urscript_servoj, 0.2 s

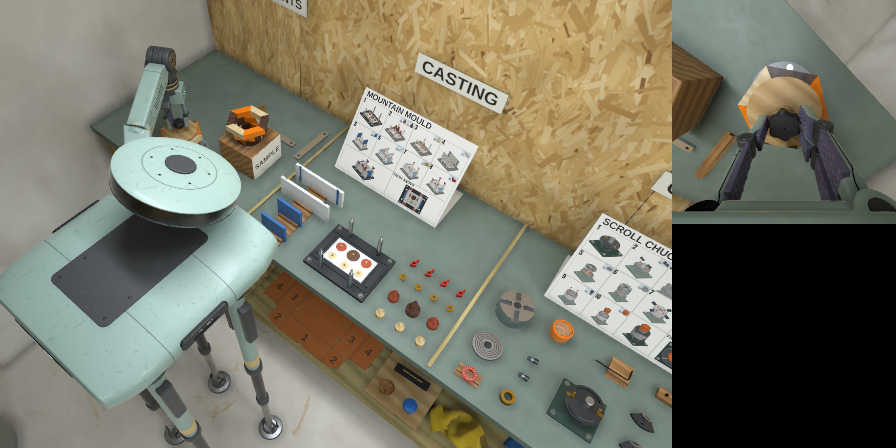R joints -97 106 77 64 81 109 170, 498 543 144, 0 0 -100, -64 77 0, 38. Torso joints 606. Base. Camera -213 -611 1318, 49 33 -81, 61 -79 5
servoj([-1.6871, 1.8466, 1.3390, 1.1135, 1.4137, 1.8972, 2.9651])
rq_move(174)
set_torso([0.606])
set_base([0.000, 0.000, 0.0000])

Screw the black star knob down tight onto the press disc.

servoj([-1.6881, 1.8454, 1.3394, 1.1158, 1.4141, 1.8959, 2.9642])
rq_move(152)
set_base([0.000, 0.000, -0.0001])
